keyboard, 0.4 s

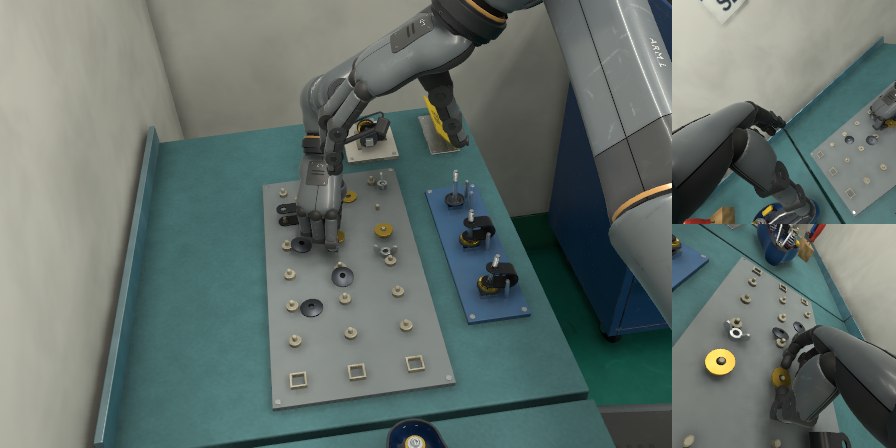R -69 745 803, 0 100 -2, -22 -2 -98, 12, tips 17 26 107, 26 65 109, 6 44 72, -13 40 64. L 26 385 551, 0 100 0, 100 0 -1, 96, tips 17 13 122, 29 -106 123, 6 -107 125, -18 -107 121. Camera 753, -6 66 75, 100 8 0

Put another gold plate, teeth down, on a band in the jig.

R> r5 x4 middle 0 0 -3 ring 0 0 -3
